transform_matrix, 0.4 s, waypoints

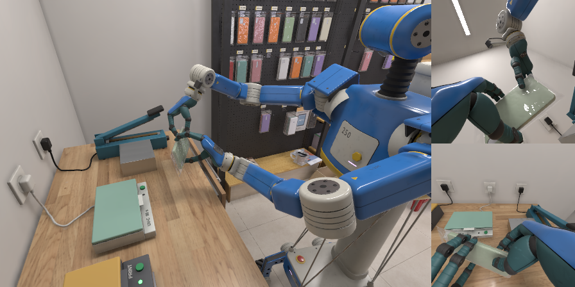R 678 -181 187, -5 54 -84, 93 -28 -24, 9, tips 15 31 124, 21 56 125, 4 55 126. L 677 -112 166, 93 -30 -23, -22 7 -97, 75, tips 15 -1 125, 21 -91 126, 4 -91 125. Base. Camera 696 537 567, -17 -84 -51, -98 19 1
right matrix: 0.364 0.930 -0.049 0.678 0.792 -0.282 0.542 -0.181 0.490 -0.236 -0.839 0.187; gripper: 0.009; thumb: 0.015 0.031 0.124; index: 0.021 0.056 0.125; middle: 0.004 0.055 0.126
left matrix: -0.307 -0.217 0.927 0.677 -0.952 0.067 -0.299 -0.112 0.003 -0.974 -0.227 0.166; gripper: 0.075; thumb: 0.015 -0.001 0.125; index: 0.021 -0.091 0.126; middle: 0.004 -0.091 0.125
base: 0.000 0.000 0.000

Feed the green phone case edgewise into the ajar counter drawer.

right matrix: 0.335 0.941 -0.049 0.673 0.816 -0.264 0.514 -0.190 0.471 -0.212 -0.856 0.187; gripper: 0.000; thumb: 0.016 0.046 0.120; index: 0.021 0.046 0.122; middle: 0.004 0.051 0.123
left matrix: -0.247 -0.305 0.920 0.648 -0.969 0.061 -0.240 -0.087 0.017 -0.950 -0.310 0.176; gripper: 0.092; thumb: 0.015 0.007 0.125; index: 0.021 -0.100 0.126; middle: 0.004 -0.101 0.125
